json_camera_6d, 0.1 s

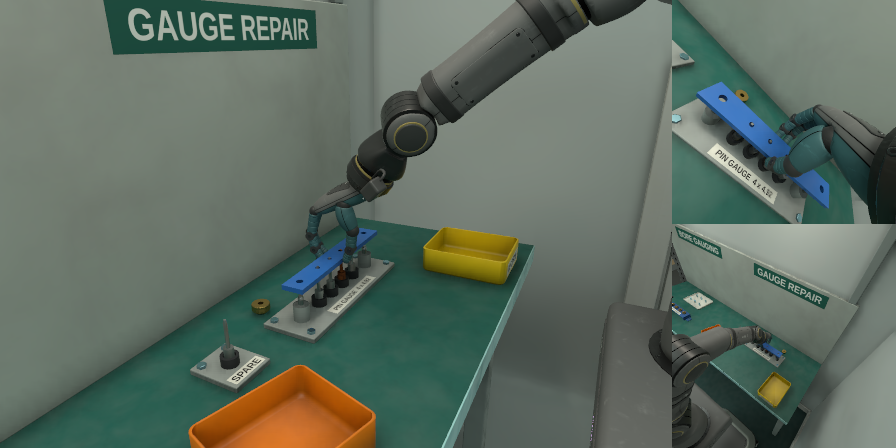R -3 42 683, 4 94 35, -86 -15 49, 28, tips 13 19 105, 20 59 106, 6 59 105. Base. Camera 1142, -3 -94 -35
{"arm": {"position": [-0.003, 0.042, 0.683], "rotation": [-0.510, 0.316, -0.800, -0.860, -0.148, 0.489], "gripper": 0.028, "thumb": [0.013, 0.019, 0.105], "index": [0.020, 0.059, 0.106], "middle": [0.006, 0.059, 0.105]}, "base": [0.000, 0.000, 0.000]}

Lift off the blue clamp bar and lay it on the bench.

{"arm": {"position": [-0.014, 0.011, 0.678], "rotation": [-0.509, 0.316, -0.801, -0.860, -0.148, 0.488], "gripper": 0.013, "thumb": [0.013, 0.029, 0.103], "index": [0.020, 0.053, 0.104], "middle": [0.005, 0.053, 0.103]}, "base": [0.000, 0.000, 0.000]}
